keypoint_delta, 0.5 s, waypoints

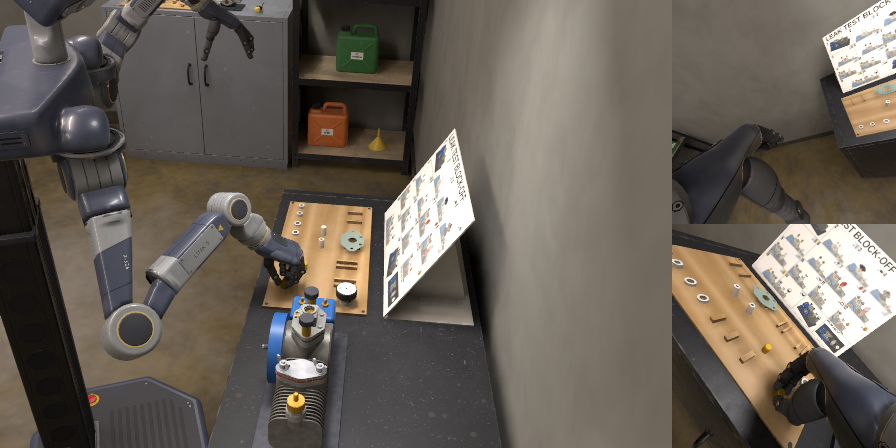R -81 866 1097, -1 100 0, 96 1 27, 5, tips 15 36 124, 24 56 126, 6 57 125, -10 40 60, -21 40 54. L -259 528 1594, 0 100 0, -95 0 -32, 96, tips 15 12 123, 21 -106 124, 4 -106 125, -13 -107 122, -28 -104 102. Base. Camera 887, 2 55 84, 100 -4 0

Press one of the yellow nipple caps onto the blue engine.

R510466482504499501494499498t501510496i499494498m500495498r500501497l500501498 L500500500501500500501500499
